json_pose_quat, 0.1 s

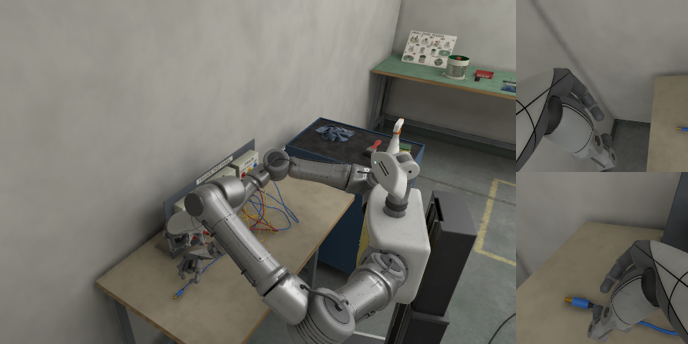R 736 128 43, 17 56 -81, 96 -29 0, 10, tips 17 32 122, 18 70 123, 7 47 80, -11 44 71. L 602 350 462, 5 -17 -98, -96 -29 0, 10, tips 17 -32 122, 18 -70 124, 7 -47 80, -11 -43 71. Base. Camera 245 1027 1171, 20 -81 -54, -97 -24 1
{"right": {"position": [0.736, 0.128, 0.043], "rotation": [0.185, -0.765, -0.565, -0.248], "gripper": 0.010, "thumb": [0.017, 0.032, 0.122], "index": [0.018, 0.070, 0.123], "middle": [0.007, 0.047, 0.080], "ring": [-0.011, 0.044, 0.071]}, "left": {"position": [0.602, 0.350, 0.462], "rotation": [0.053, 0.800, -0.594, 0.072], "gripper": 0.010, "thumb": [0.017, -0.032, 0.122], "index": [0.018, -0.070, 0.124], "middle": [0.007, -0.047, 0.080], "ring": [-0.011, -0.043, 0.071]}, "base": [0.000, 0.000, 0.000]}

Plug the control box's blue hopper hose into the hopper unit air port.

{"right": {"position": [0.741, 0.136, 0.037], "index": [0.018, 0.069, 0.123], "ring": [-0.011, 0.044, 0.070]}, "left": {"rotation": [0.052, 0.800, -0.594, 0.071], "thumb": [0.016, -0.032, 0.122], "index": [0.018, -0.069, 0.124], "middle": [0.007, -0.047, 0.081], "ring": [-0.011, -0.044, 0.072]}}
